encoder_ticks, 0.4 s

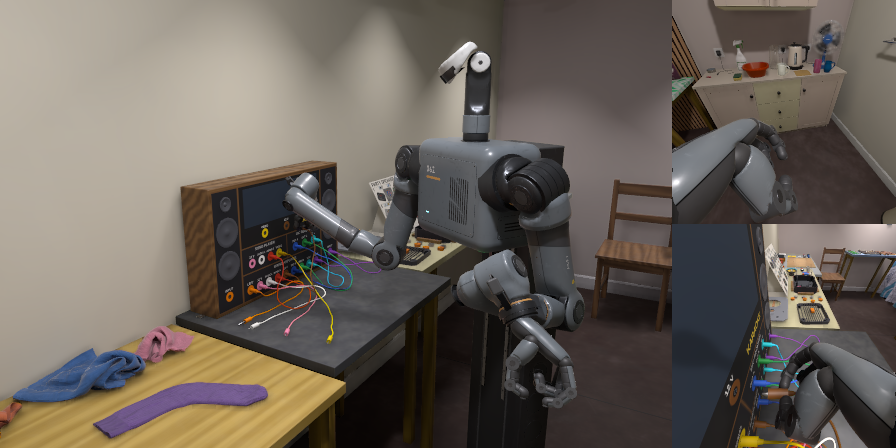R joints 4 11 47 110 -32 -108 119, 257 -660 217, 33 -43 -84, -94 -26 -24, 0, tips 15 34 107, 25 55 109, 6 45 63, -14 43 56. L joints -21 3 13 136 -31 -100 114, 316 497 212, 50 23 -84, 60 -79 13, 11, tips 18 -27 108, 26 -65 109, 6 -44 75, -13 -40 67. Torso joints 772. Base. Camera 917 1051 702, -41 -88 -25, -91 42 -1
2097,2169,2579,3302,1690,824,3401,0,15,34,107,25,55,109,6,45,63,-14,43,56,1814,2085,2194,3591,1694,909,3343,11,18,-27,108,26,-65,109,6,-44,75,-13,-40,67,772,0,0,2048

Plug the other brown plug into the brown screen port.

2121,2202,2586,3238,1699,848,3417,0,19,42,104,24,47,105,6,45,64,-13,42,57,1813,2085,2193,3590,1694,911,3344,10,18,-28,108,26,-65,109,6,-44,75,-13,-40,67,773,0,0,2048
